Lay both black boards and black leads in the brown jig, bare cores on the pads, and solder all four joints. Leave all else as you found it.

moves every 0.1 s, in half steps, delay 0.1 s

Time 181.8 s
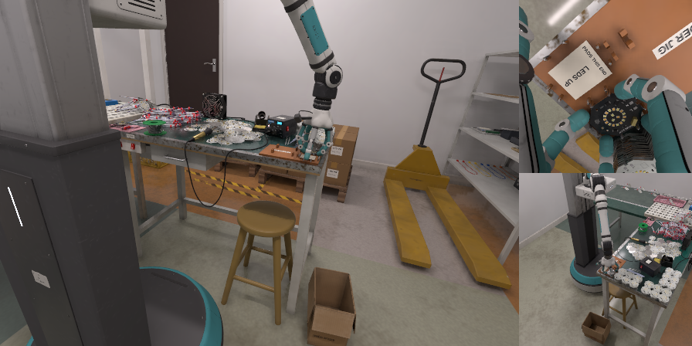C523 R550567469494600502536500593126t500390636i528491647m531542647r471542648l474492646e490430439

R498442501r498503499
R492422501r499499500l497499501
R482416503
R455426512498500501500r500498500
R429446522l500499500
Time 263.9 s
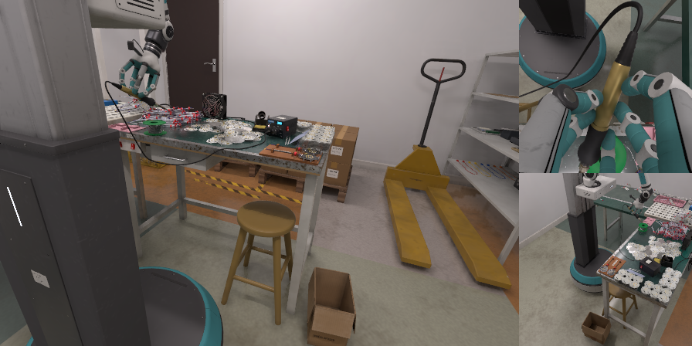C523 R386529491472584455459532585034t500483647i535492647m511512653r478536650l481495647e408384473

R407506532503504501500
R422514527
R453526517
R482530509
R497520503
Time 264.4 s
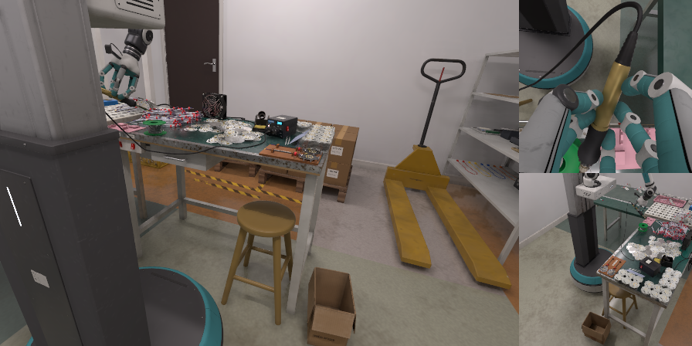C523 R366533498471585455460532586034t500483647i535492647m511512653r478536650l481495647e395390476

hold
hold
hold
hold
hold
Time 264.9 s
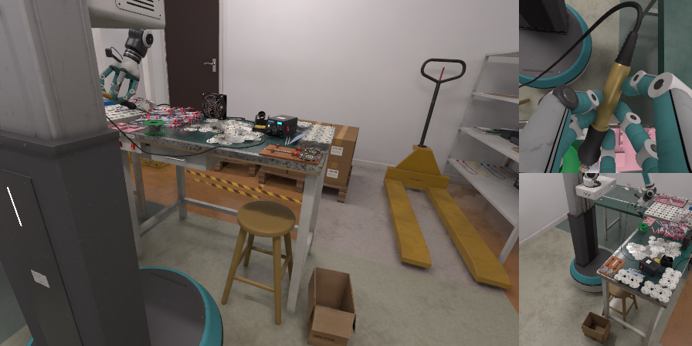C523 R365535498471585456460531586034t500483647i535492647m511512653r478536650l481495647e394393477

R503498497
R505498496
hold
hold
R499498498
R490504502
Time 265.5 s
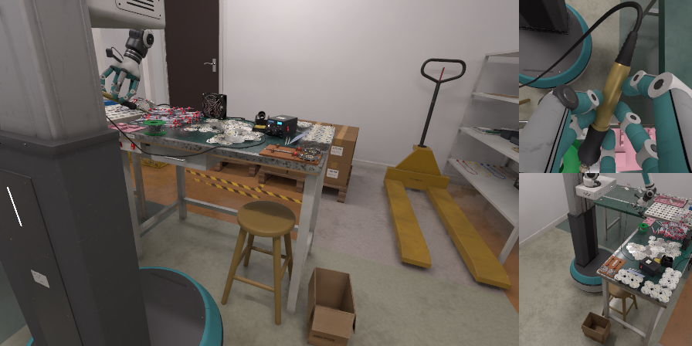C523 R366535498471585456460531586034t500483647i535492647m511512653r478536650l481495647e394393477

R480512503
R478514504
R482510504
R486506503
R491504499
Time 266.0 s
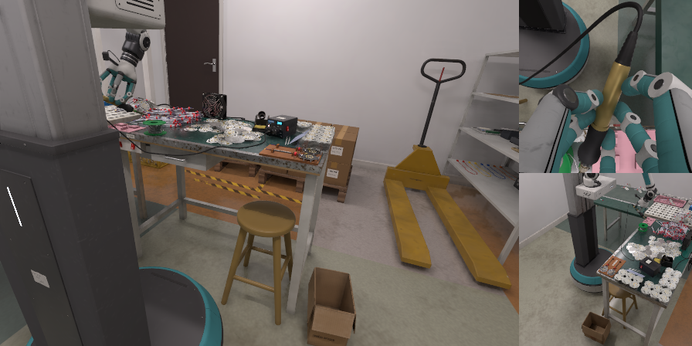C523 R361538499471585456460531586034t500483647i535492647m511512653r478536650l481495647e392396478

R496502500
hold
Rt500499500l502499499
Rt500498499l503499499
Rl504500498
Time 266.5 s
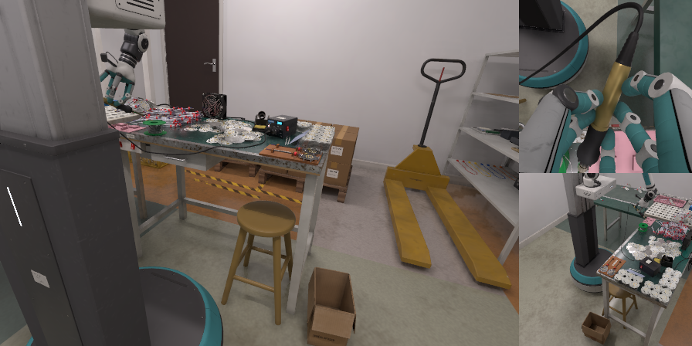C523 R360539500471585456461531586034t500482647i535492647m511512653r478536650l481494647e391397479

Rt500503496r497494499l506505497
Rt500507495l508510496
Rt500512494l509514495
hold
hold
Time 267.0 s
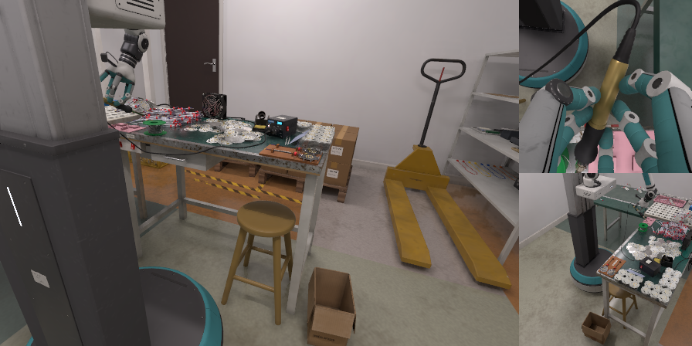C523 R360539500471585456460531586034t500478646i534489647m511508652r478533650l481491647e391397479

Rt500503501l502503499
Rt500504502l503505498
R505494496t500507501l505507497
R509492495t500510498m497492496l507510495
R514490493t500513495l508512494
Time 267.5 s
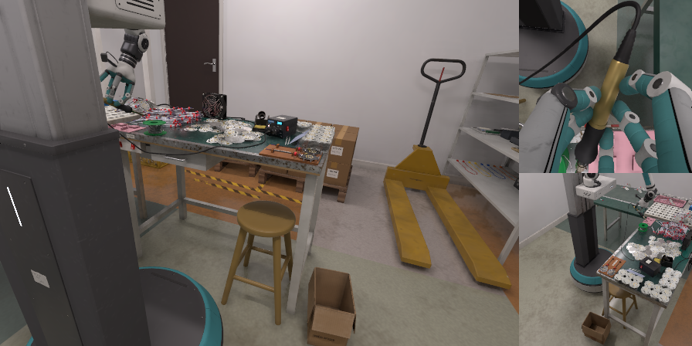C523 R360539500471585456461531586034t500479649i534490647m511509652r477533650l480491648e391397479

R518488491t500514491m497491496l509514493
R523484492
R523484492
R515488494
Rt500499500l503499500
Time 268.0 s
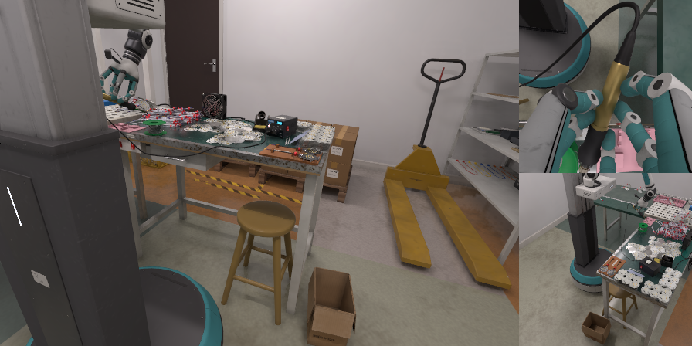C523 R365536498470585456461531586034t500482647i534492647m512511653r478536650l481495647e394393477

R501498497t500498500l504499500
Rl505499500
Rt500504497r497495499l507504498
Rt500509496i493496498r497496500l509509495
Rt500514494r496497500l509513494
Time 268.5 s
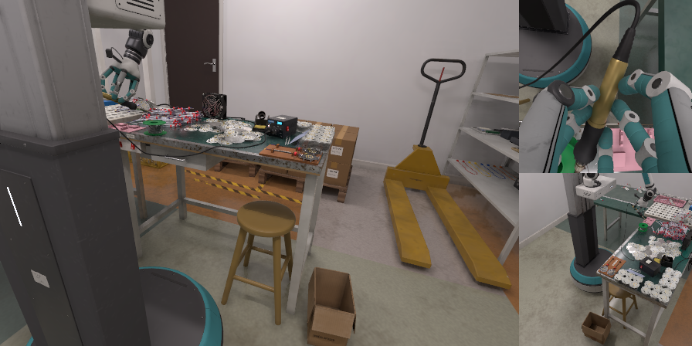C523 R366536498471585456460531586034t500477648i534489647m511507651r477531649l481489649e394393477

R509484495
R519460489
R545458477t500504499l502504497
R573476462500498500500t500505499l503505497
R593492453498498501500t500507498l504507496
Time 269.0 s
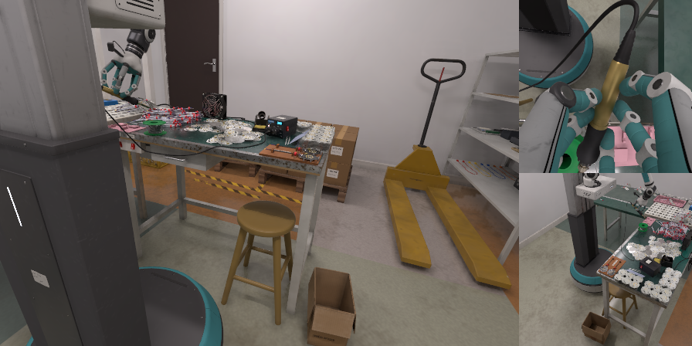C523 R371530496471585456461531587035t500480647i534491647m512509652r478534650l481492648e398387474

R597498451498498501500t500510496m497491496r497494499l506510495
R597498451t500512495l508512494
R597498451498498501500t500513493l509513494
R597498451
R597498451497496499500
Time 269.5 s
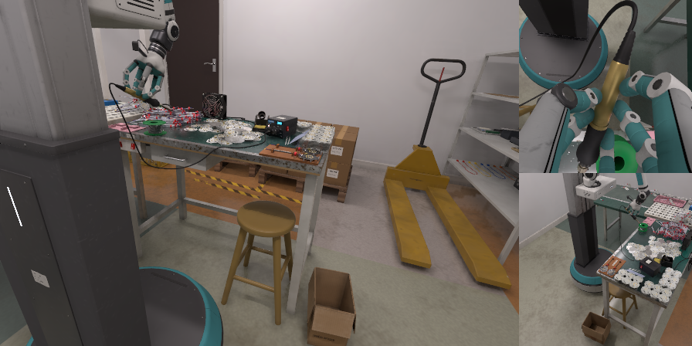C523 R397529483470584455459531586034t500481647i534491647m512509652r478535650l481493647e414382471

R597498451
R597498451
R599498451499498498500
R599500451500496500500
R597500451498496501500
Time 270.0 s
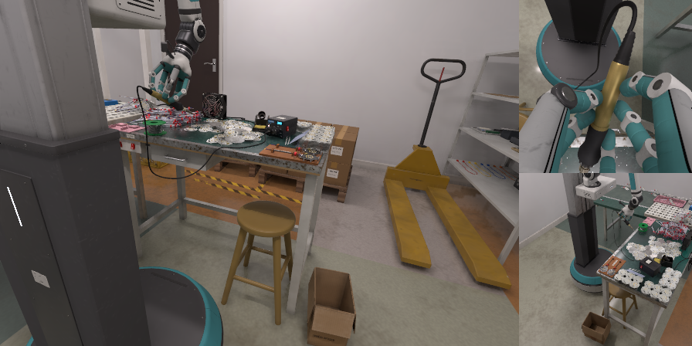C523 R424529470471584454458532585035t500482647i534492647m512510652r478536650l481495646e431380466

R597498451
R600498452
R600500452497496499500
R597500451
R598498453
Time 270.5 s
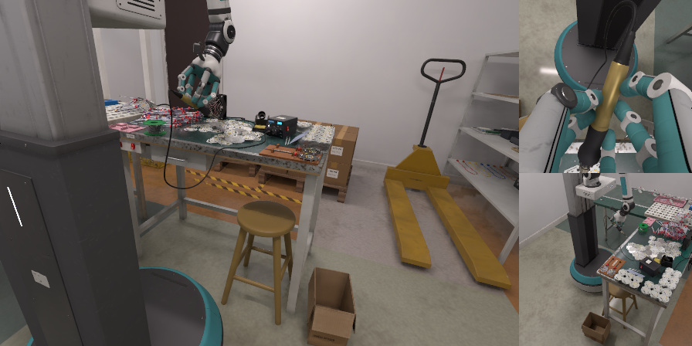C523 R450529457470583452456532584035t500482647i534492647m512510652r478536650l481495646e449381458

R598498453
R598500453497496499500
R597500451
R598500453
R600498452497498499500
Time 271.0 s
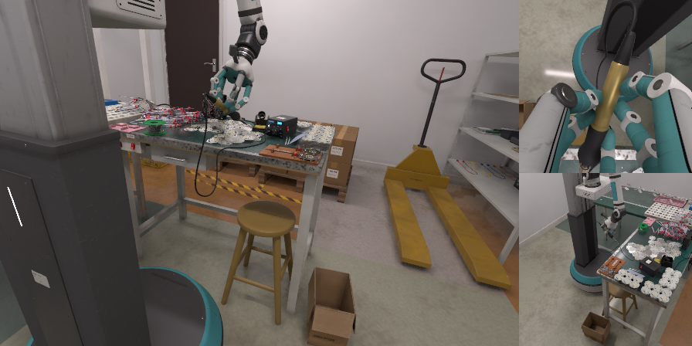C523 R477529445471582451454533582035t500482646i534492647m512510652r478536650l481495646e463384448

R600498452497496499500
R598500453
R596500454
R595498452497498499500
R598498453497496499500
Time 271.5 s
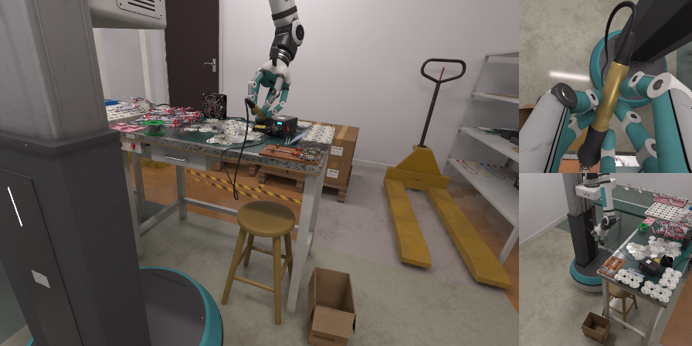C523 R504529432471582450453534582035t500482646i534492647m512510653r478536650l481495646e475391438

R588510457
R575526461500498500500
R556540473
R532550484
R512552493499498498500
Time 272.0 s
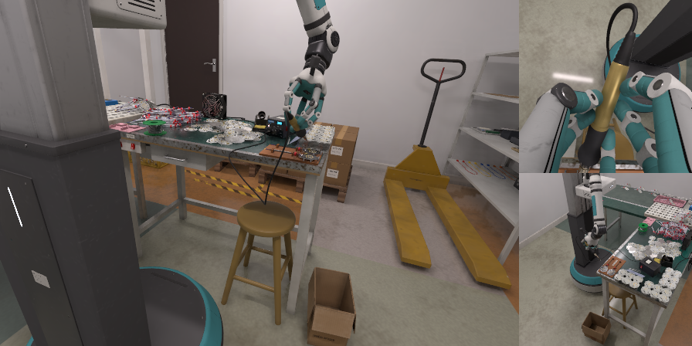C523 R527534421471581449451534581035t500482646i534492647m512510653r478536650l481495646e486403431

R502544499
R498528501
hold
hold
hold
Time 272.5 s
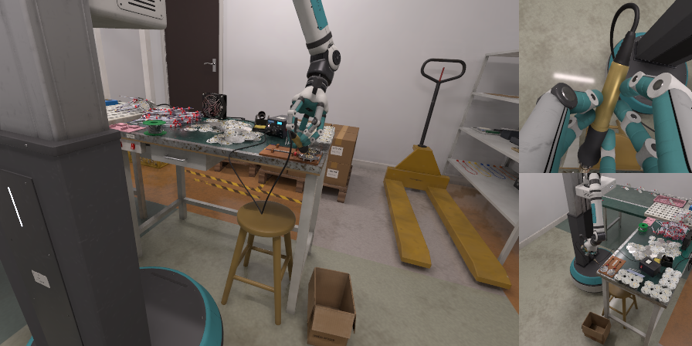C523 R529544421472581448451534580035t500482646i534492647m512510653r478536650l481495646e489412432

R497498499
hold
R496498500
hold
hold
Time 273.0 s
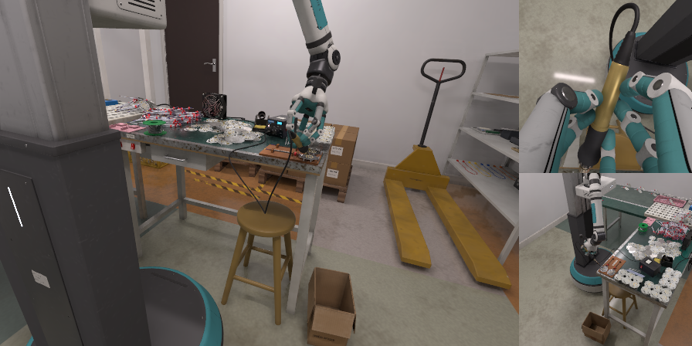C523 R528544421472581448451534580035t500482646i534492647m512510653r478536650l481495646e489411432

hold
hold
R489502510
R480508522
R478510527
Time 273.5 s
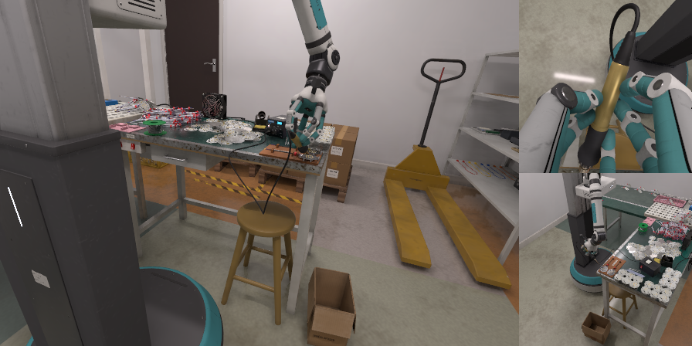C523 R528545421472581448451534580035t500482646i534492647m512510653r478536650l481495646e489411433

R480510527
R480510527
R482510526
R487512518
R495512510t500499500l502500500
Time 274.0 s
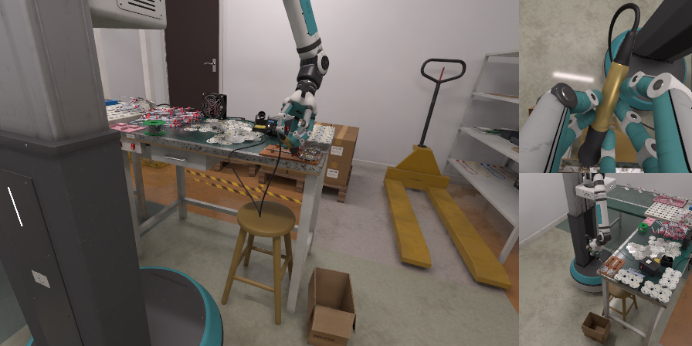C523 R523548429472581448451534580034t500482646i534492647m512510653r478536650l481495646e487413438

R498510505
R500508504r497494500l502502500
Rt500506498i493496498m497494497r496498500l503506499
Rt500511496i494497498m497495498
Rt500516494r495500500l503506499
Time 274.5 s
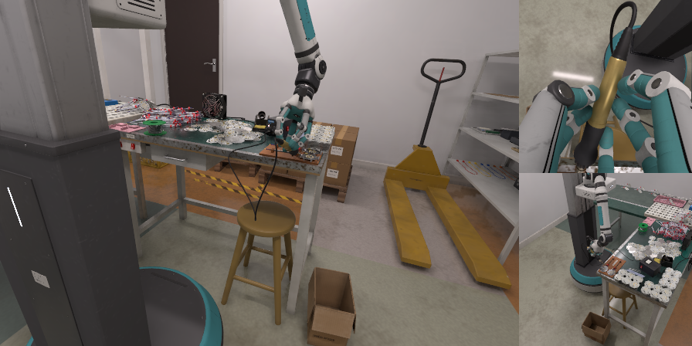C523 R522551431472581448451534580034t500476648i533489647m513506651r478531649l481489648e487416439

hold
hold
R501498502t500500499
Rt500497500m497492497r497496500l504502499
Rt500494500i494499498r498495499l504501499
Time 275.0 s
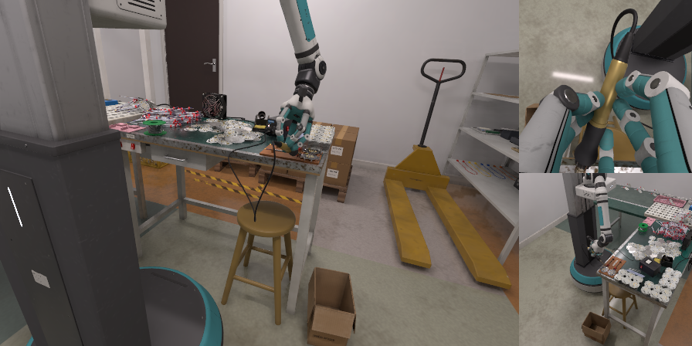C523 R522551431472581448451534580032t500484646i530488646m514508652r476534650l480492649e487416439

Rt500494501i493501498m497495498r500494499
Ri493500497r501493499
Rt500500501m498498499r502492499l505503498
hold
Rt500505499m499498499r502494499l502502500
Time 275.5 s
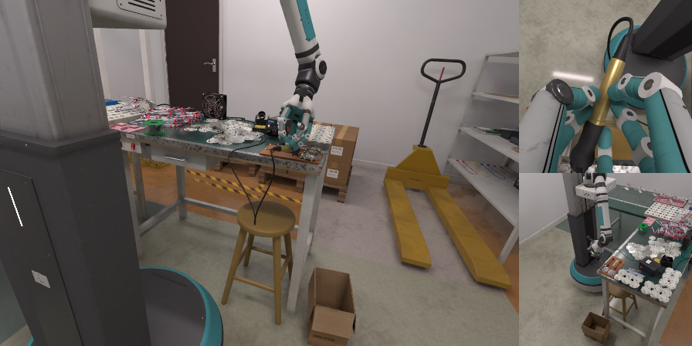C523 R522551431472581448451534580032t500477647i522487643m512503651r477529649l482490649e487416439

Rr501496499l501500500
hold
Rt500501500
hold
hold
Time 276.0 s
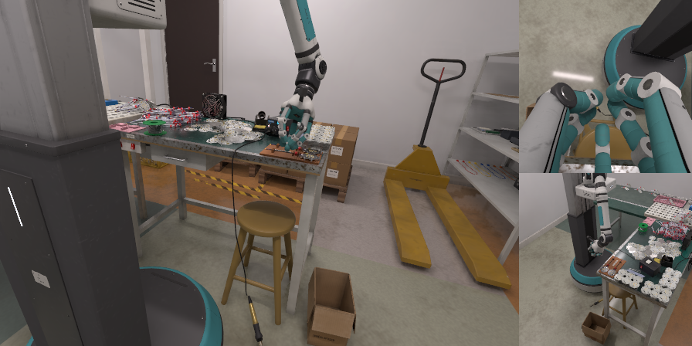C523 R522551431472581448451534580024t500482646i521486642m511501650r479523648l484491648e487416439

hold
hold
R497494499
R497488497
R497484497
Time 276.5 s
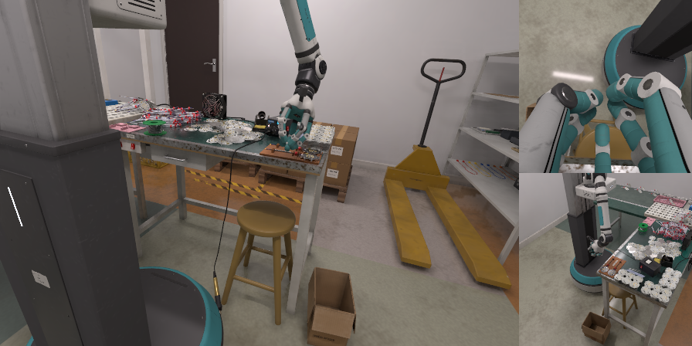C523 R522551431472581448451534580024t500482647i521486642m511501650r479523648l484491648e487416439

R499486496
hold
R497496499
hold
hold
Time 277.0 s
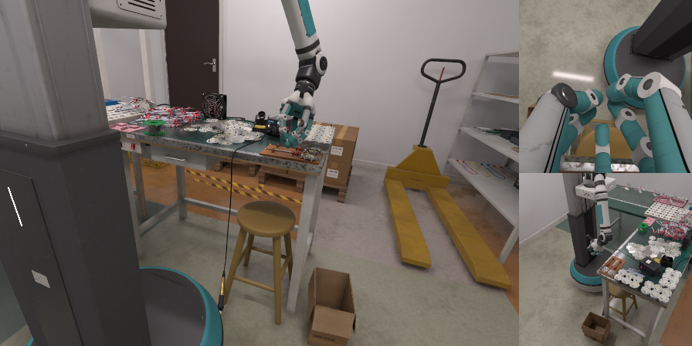C523 R522548431472581448451534580024t500482647i521486642m511501650r479523648l484491648e487414439

hold
hold
R494504489
R491508482
R495510487
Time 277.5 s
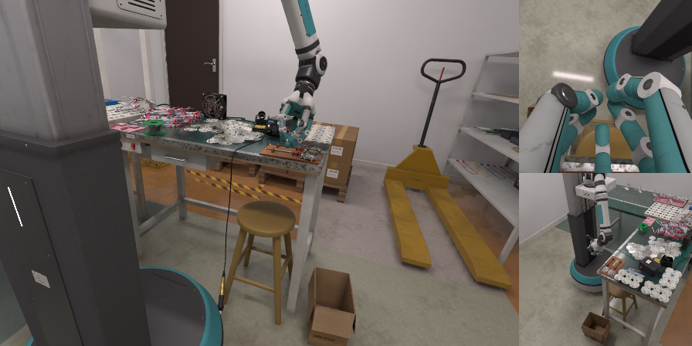C523 R522549430472581448451534580024t500482647i521486642m511501650r479523648l484491648e487414438

R499508498
R499508503
R498506501
hold
R499500498
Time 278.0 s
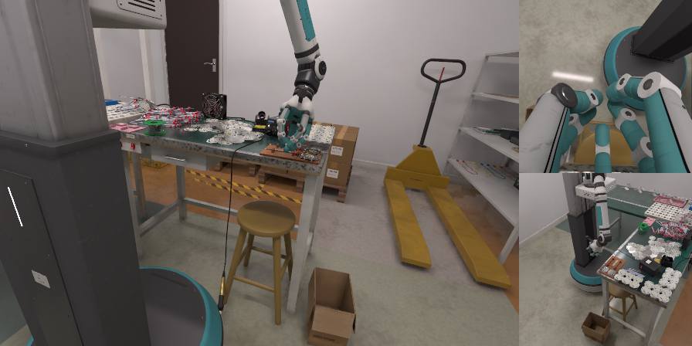C523 R521552429472581448451534580024t500482647i521486642m511501650r479523648l484491648e488416438

hold
hold
hold
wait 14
R497496499
R497492499
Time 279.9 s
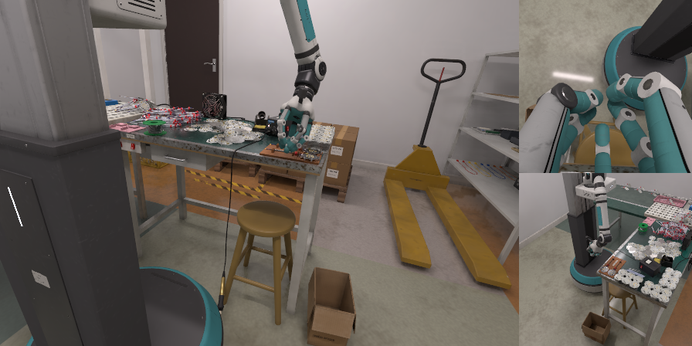C523 R522552429472581448451534580024t500482647i521486642m511501650r479523648l484491648e488416438

R496486495
R491482486
R485480478
R487486481
hold
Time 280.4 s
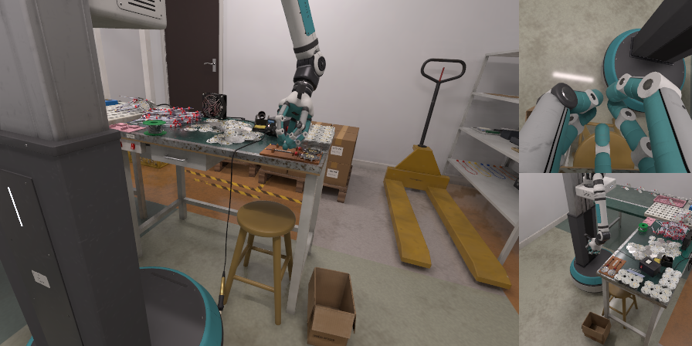C523 R520548425472581448451534580024t500482647i521486642m511501650r479523648l484491648e487412436

hold
R498498501
B499500500
B493500500
B483500500
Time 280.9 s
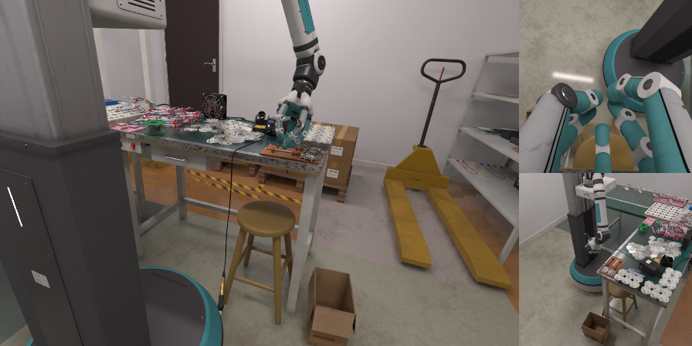C523 R519548425472581448451534580024t500482647i521486642m511501650r479523648l484491648e487411436

B470500501
B458499501
B449499501
B443499501
B439500501
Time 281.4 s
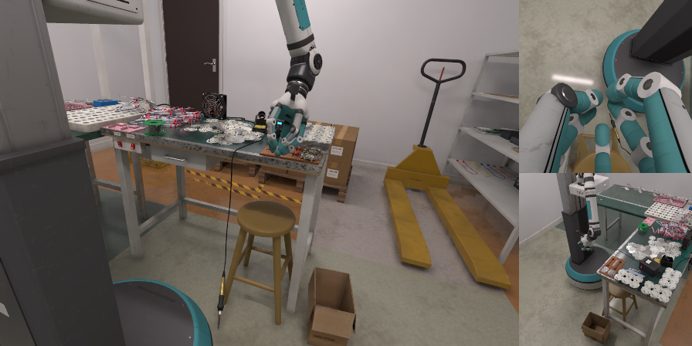C523 R512548405472581448451534580024t500482647i521486642m511501650r479523648l484491648e481410419

B438500501
B439499501
B443499501
B449500501
B458500501
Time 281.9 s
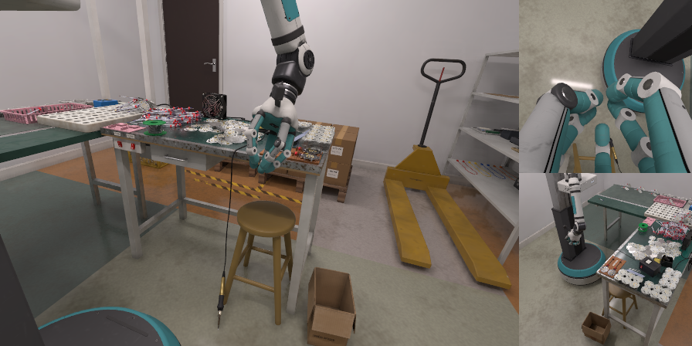C523 R501548375473581448450534580024t500482647i521486642m511501650r479523648l484491648e469411388

B469500501
B481500500
hold
hold
R496500508t500499500i506498503m500501500r501500499l495498502 B500500500
